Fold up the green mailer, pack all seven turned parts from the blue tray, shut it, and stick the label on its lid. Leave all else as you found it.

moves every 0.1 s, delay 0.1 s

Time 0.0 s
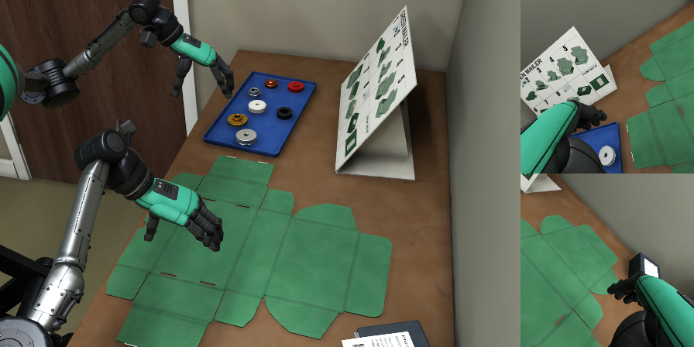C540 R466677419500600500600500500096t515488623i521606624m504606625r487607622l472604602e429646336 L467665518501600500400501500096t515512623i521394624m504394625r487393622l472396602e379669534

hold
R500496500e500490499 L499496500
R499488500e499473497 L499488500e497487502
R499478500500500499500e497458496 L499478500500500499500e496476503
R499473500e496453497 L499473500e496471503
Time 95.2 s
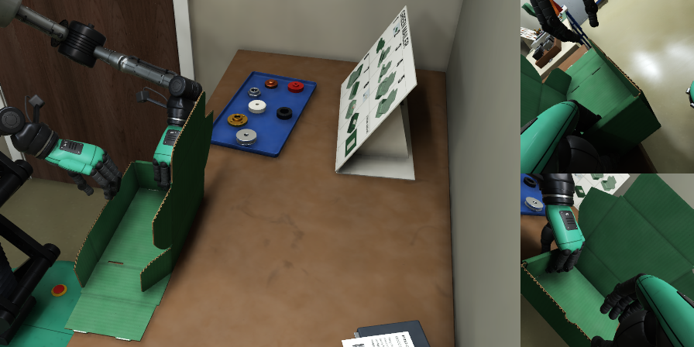C540 R418687456512599501599488505030t515524624i521569625m504570626r488570622l472572609e332663393 L446713496498600495527505596004t516462623i523443625m504444623r488444621l473445609e389661568

R498506444500505505500e476476471
R498506443500505505500
R498507443500505505500
R499507443500506504500
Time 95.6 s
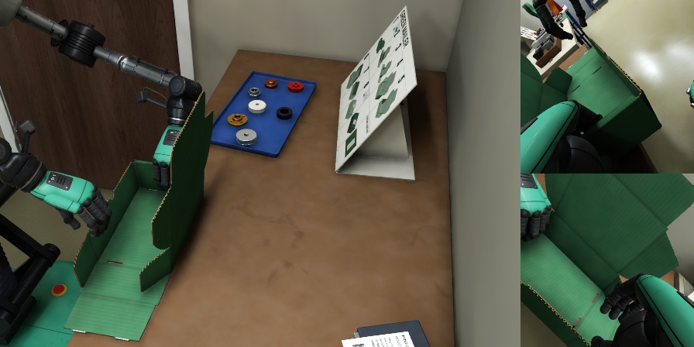C540 R417690433506600500600494499030t515524624i521569625m504570626r488570622l472572609e322653382 L446713496499600495526505596004t516462623i523444625m504444623r488444621l473444609e389661568

R499507443500506504500
R499506445499505504500
R499504462499504503500
R499502484
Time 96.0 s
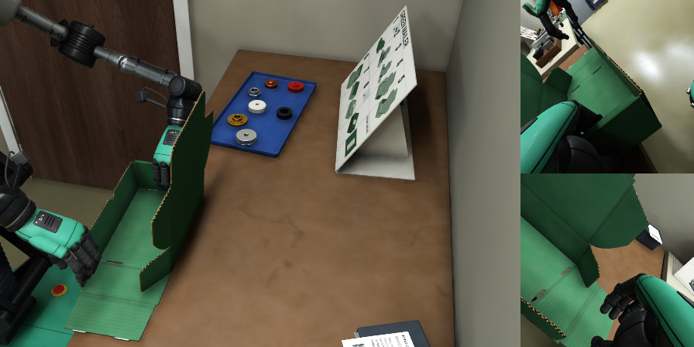C540 R417692412501600500600499492030t515524624i521569625m504570626r488570622l472572609e315645377 L446713496499600495526505596004t516462623i523444625m504444623r488444621l473444609e389661568

hold
hold
hold
R500500500
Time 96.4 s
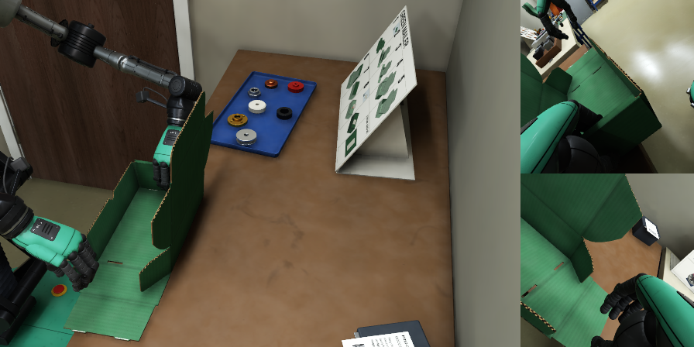C540 R417692411501600500600499491030t515524624i521569625m504570626r488570622l472572609e315645377 L446713496499600495526505596004t516462623i523444625m504444623r488444621l473444609e389661568

L498500501500501500500r500503499l501500500
L495500502500502500500
L493500502499503500500
hold
L498500500500501500500
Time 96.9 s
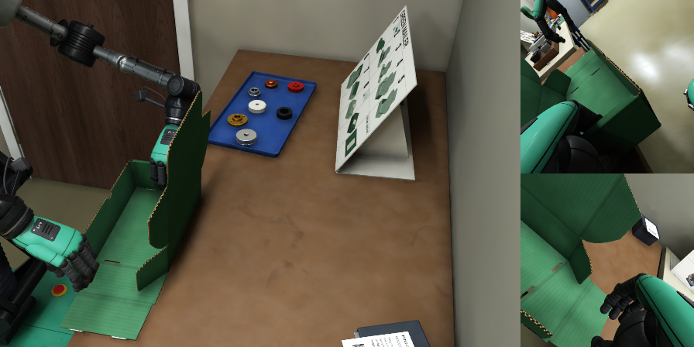C540 R417692411501600500600499491030t515524624i521569625m504570626r488570622l472572609e315645377 L444713497498600494529506596004t516462623i524443625m504444623r487445621l474444609e388662570

hold
Li496518492r501503499l499500500
L500500500t500484494i497511495m500504498r500502499
Lt500497499i501502499m500501499r500501500l501500500
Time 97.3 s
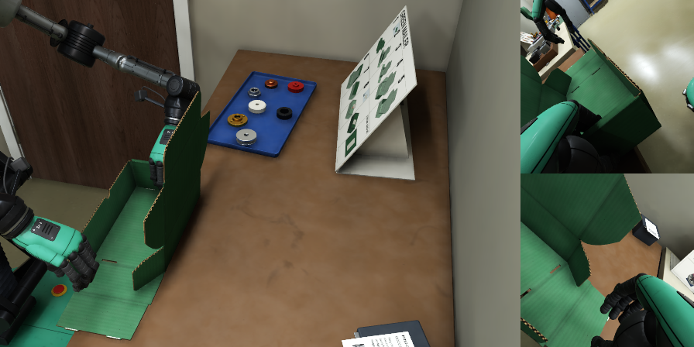C540 R417692411501600500600499491030t515524624i521569625m504570626r488570622l472572609e315645377 L444713497498600495529505595004t515462623i520443625m504444623r488445621l473444609e388661569

L501499500t501501500i503499500m500499500r500499500l501499500
Lt501501500i502499500m500499500r500498500l500498500
Lt500502500i501498500m500498500r500497500l500497500
Lt500502500i501498500m500497500r500497500l500497500
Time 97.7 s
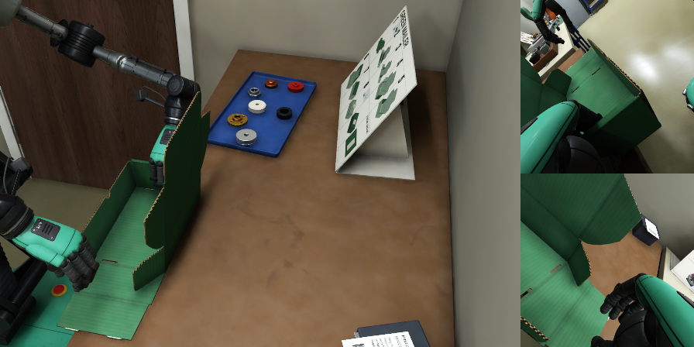C540 R417692411501600500600499491030t515524624i521569625m504570626r488570622l472572609e315645377 L444713497498600495529505595009t516465624i523441625m504442623r487443621l474442609e388661569

Lt499509500i500492500m500492501r500491500l500492500
Lt499513501i499486500m500486502r500488500l499487501
Lt499517501i498483500m500485502r500484501l498482500
Lt500516500i498485500m500484501r500483501l500483500
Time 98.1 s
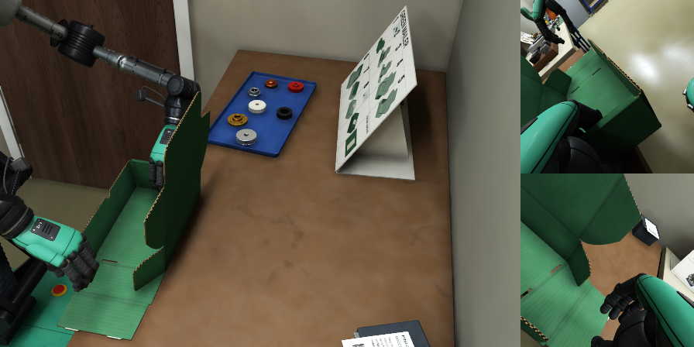C540 R417692411501600500600499491030t515524624i521569625m504570625r488570622l472572609e315645377 L444713497498600495529505595035t515478625i523427625m504428625r487429621l473428610e388661569

Lt500511500r500488500l500487500
Ll500493500
hold
hold
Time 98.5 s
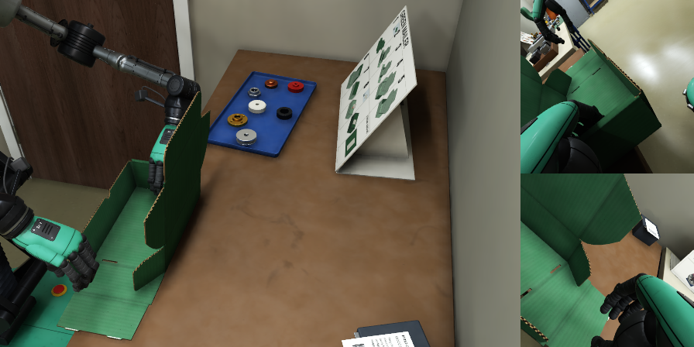C540 R417692411501600500600499491030t515524624i521569625m504570626r488570622l472572609e315645377 L444713497498600495529505595056t515489624i521418625m504418625r487417621l473415609e388661569

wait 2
L499498500
L499494500
L499487500501499500500
L499474500501498500500
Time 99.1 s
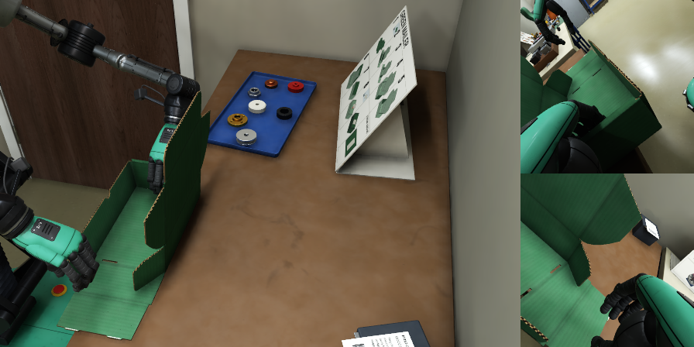C540 R417692411501600500600499491030t515524624i521569625m504570626r488570622l472572609e315645377 L444710497498600495529505596056t515489624i521418625m504418625r487417621l473415609e388661570

L498463499502497500500
L498455499502496499500
L497454498502495499500
L497458495502495500500
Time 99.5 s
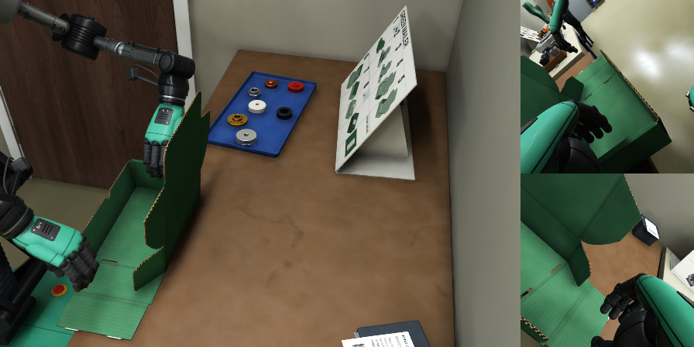C540 R417692411501600500600499491030t515524624i521569625m504570626r488570622l472572609e315645377 L443694497500600498524502597056t515489624i521418625m504418625r487417621l473415609e390657574

L496467487502496500500
L494482476501496500500
L493493467501496500500
L493500464500496501500
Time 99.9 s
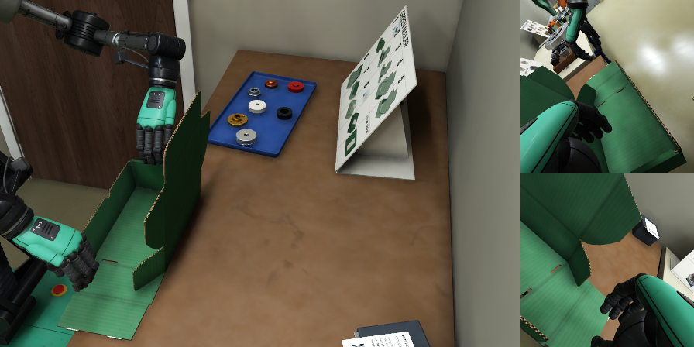C540 R417692411501600500600499491030t515524624i521569625m504570626r488570622l472572609e315645377 L441685488500600500518500598056t515489624i521418625m504418625r487417621l473415609e392656570

L494505467500497500500
L495518477500498500500
L497531487
L498542495
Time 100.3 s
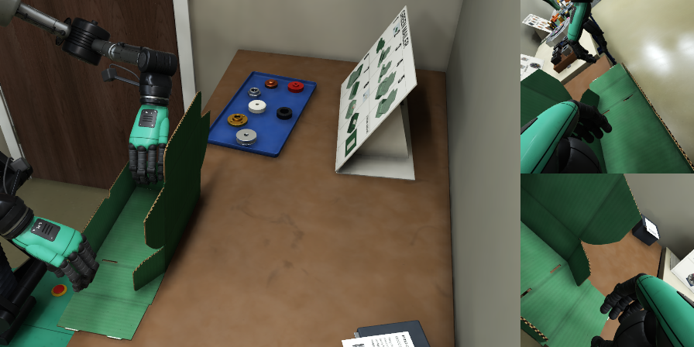C540 R417692411501600500600499491030t515524624i521569625m504570626r488570622l472572609e315645377 L439691478499600500514500599056t515489624i521418625m504418625r487417621l473415609e392658563

L500545499
L500545501
L499541501
L499534501500499499500
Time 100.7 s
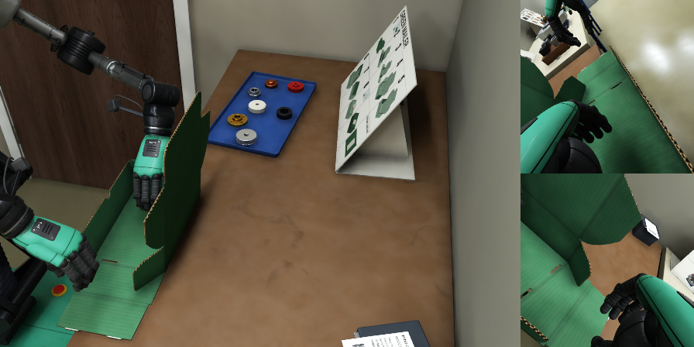C540 R417692411501600500600499491030t515524624i521569625m504570626r488570622l472572609e315645377 L439709478499600500515500599056t515489624i521418625m504418625r487417621l473415609e389663561

L499526500
L500519500
L500514500
Lm500499501
